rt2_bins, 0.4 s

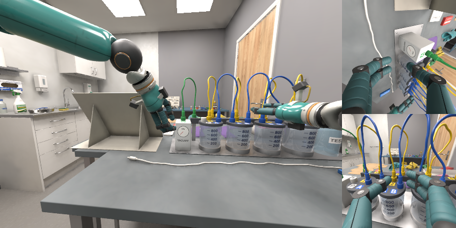R 702 -203 201, 95 32 -1, 32 -95 5, 31, tips 0 -25 146, 12 24 147, -12 24 147. L 584 118 158, 58 -31 -76, 81 9 58, 31, tips 0 25 145, 12 -24 146, -12 -23 146. Base. Camera 198 22 244, 96 24 -14, 24 -97 0

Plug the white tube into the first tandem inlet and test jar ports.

0 128 128 128 128 128 128 192 128 128 128 128 128 128 128 128 128 126 143 119 93 187 198 191 128 128 128 128 128 128 128 128 128 128 128 128
